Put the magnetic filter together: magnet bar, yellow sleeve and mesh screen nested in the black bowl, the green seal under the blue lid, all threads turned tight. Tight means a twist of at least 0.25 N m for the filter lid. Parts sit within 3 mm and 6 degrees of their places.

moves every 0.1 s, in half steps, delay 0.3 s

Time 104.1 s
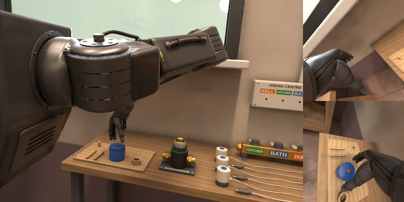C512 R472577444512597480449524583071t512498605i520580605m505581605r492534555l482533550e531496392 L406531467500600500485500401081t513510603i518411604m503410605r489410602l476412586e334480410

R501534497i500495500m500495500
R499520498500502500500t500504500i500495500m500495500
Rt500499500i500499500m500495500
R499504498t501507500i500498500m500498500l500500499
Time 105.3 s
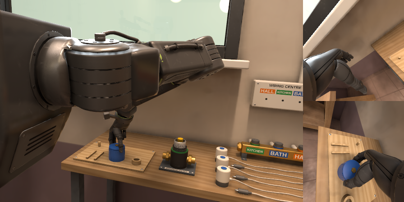C512 R472585445512597480450524583054t513505605i520572605m505571605r492534551l482534546e530500394 L406531467500600500485500401081t513510603i518411604m503410605r489410602l476412586e334480410

hold
Rr500500498l500501498
hold
R501492497
R501476497t501519498r500501499l500501499
R501456497e500474496
R499434498500498500500e504460489
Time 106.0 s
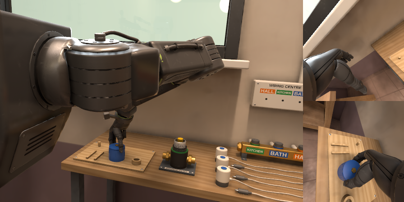C512 R472585445512597480450524583054t512506605i520572605m505572605r492534548l482534544e530500394 L406531467500600500485500401081t513510603i518411604m503410605r489410602l476412586e334480410

R501418497500490500500
R503404497500474500500r499501499
R519408493500460500500
R544422491500452500500
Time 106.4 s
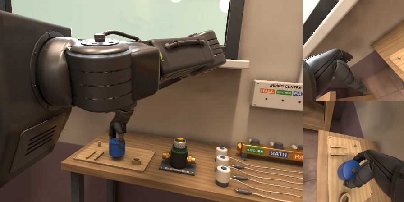C512 R472577445512597480449524583054t512506604i520572605m505572605r492535548l482535543e531495392 L406531467500600500485500401081t513510603i518411604m503410605r489410602l476412586e334480410

R573442486500450500500
R590460485500448500500
R598470484500448500500e548518445
R602476482500448500500e542518448
